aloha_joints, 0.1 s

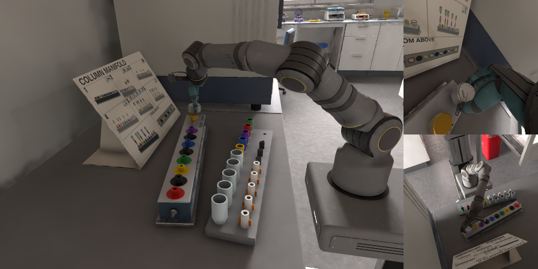R joints -28 47 -68 75 16 59 51, 555 -191 104, 0 1 -100, 22 -97 -1, 36, tips 11 9 104, 20 58 105, 6 57 105. Torso joints 458. Base. Camera 333 674 431, 20 -87 -44, -98 -21 -4
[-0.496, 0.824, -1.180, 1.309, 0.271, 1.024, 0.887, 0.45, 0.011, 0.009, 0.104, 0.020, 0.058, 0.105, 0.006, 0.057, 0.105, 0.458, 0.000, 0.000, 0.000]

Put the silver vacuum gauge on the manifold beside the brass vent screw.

[-0.318, 1.048, -1.217, 0.906, 0.322, 1.495, 1.355, 0.26, 0.015, 0.025, 0.102, 0.019, 0.050, 0.103, 0.006, 0.052, 0.103, 0.458, 0.000, 0.000, 0.000]
